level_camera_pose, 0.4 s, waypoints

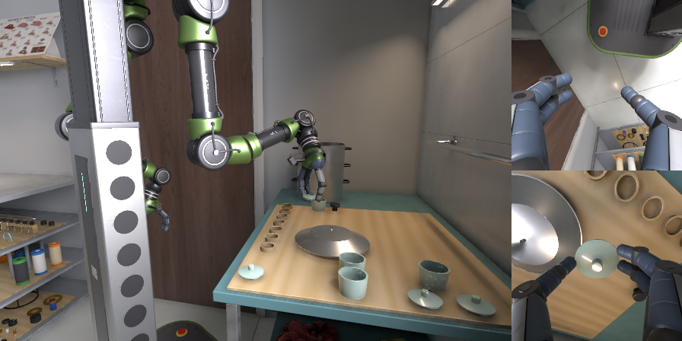R 179 242 900, -1 100 0, -38 -1 93, 53, tips 0 -36 145, 12 34 146, -12 34 147. L -426 451 1120, 10 99 10, -71 15 -69, 64, tips 0 41 145, 12 -40 146, -12 -40 146. Base. Camera 1163, 0 18 98, 100 1 0
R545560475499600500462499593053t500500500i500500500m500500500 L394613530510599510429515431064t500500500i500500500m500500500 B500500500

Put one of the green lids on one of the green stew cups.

R560562517499600501437499578038t500507499i500495499m500495499
